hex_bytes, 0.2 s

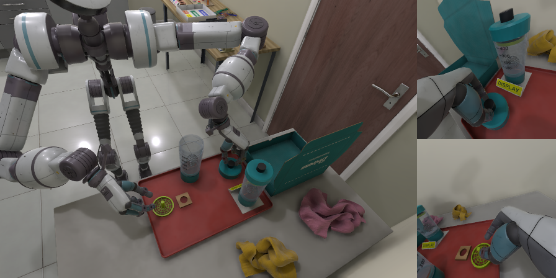R -136 746 371, 73 64 24, 32 -1 -95, 12, tips 21 36 154, 23 81 155, 9 54 93. L 173 764 575, -4 98 -18, -99 -2 13, 12, tips 21 -34 153, 23 -78 155, 8 -55 79. Base. Camera 824, 7 74 67, 100 -9 0

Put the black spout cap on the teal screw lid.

7EC8028C9800800800E778008008008008008008008008008008028047FD80181DE9C7EE8998267EE76C829800800800800800800
